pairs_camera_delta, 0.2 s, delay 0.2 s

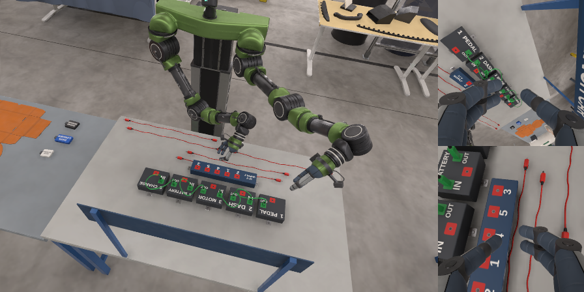R 13 49 1351, -56 54 63, -2 -77 64, 23, tips 0 -21 145, 12 19 146, -12 20 146. L 266 132 870, -50 59 64, -63 27 -73, 26, tips 0 22 146, 12 -21 147, -12 -21 147. Base. Camera 1203, 8 -63 -78

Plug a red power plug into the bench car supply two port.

R: position x=+21 y=-11 z=+49 rotation rx=+12.3 ry=-13.2 rz=+6.3 grip=+1 thumb thumb_x=+0 thumb_y=+0 thumb_z=+0 index index_x=+0 index_y=+0 index_z=+0 middle middle_x=+0 middle_y=+0 middle_z=+1 | L: position x=+0 y=+0 z=+0 grip=-1 thumb thumb_x=+0 thumb_y=+0 thumb_z=-1 index index_x=+0 index_y=+0 index_z=+0 middle middle_x=+0 middle_y=+0 middle_z=+0 | base forward=+0 left=+0 turn_left=+0.0
